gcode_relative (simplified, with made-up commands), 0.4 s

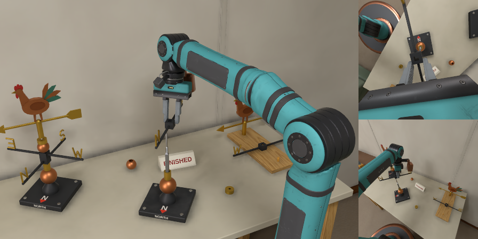R 534 -28 322, -10 16 -98, 85 53 0, 25. Camera -389 770 992, 65 -59 -48, -67 -74 -1

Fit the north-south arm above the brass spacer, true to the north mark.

G91 G1 X0.1 Y2.1 Z-0.7 A0.0 B0.0 C0.0 S0.6
